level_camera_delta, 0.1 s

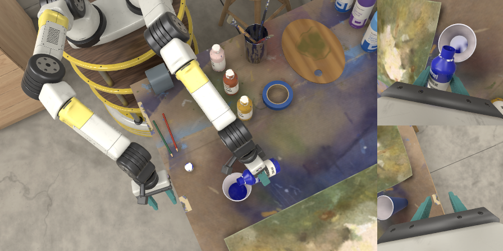R -265 1353 221, 15 94 -30, -96 7 -27, 52. L 45 1376 307, 27 93 -23, -49 34 80, 53. Camera 1517, -13 93 33, 99 14 0

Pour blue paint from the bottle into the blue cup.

R500500500 L498496499496501509496
